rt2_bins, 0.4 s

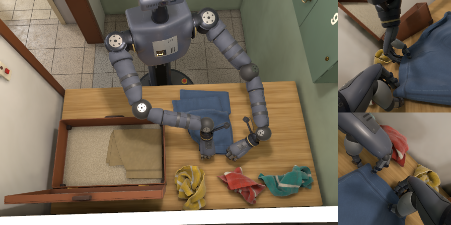R 615 77 17, -14 2 -99, 98 -11 -14, 20, tips 15 27 125, 21 64 126, 4 61 126, -13 59 122, -28 90 109. L 663 177 22, 5 -21 -98, -18 96 -21, 28, tips 15 -9 124, 21 -50 125, 4 -53 125, -12 -54 122, -28 -54 109. Base. Camera 855 -187 1402, -34 9 -94, 30 95 -2

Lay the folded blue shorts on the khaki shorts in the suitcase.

0 125 129 129 128 130 128 255 128 131 128 128 123 128 128 123 127 128 123 128 128 128 128 128 127 128 128 128 128 243 129 111 126 127 133 127 128 132 127 128 133 128 128 130 128 128 128 128
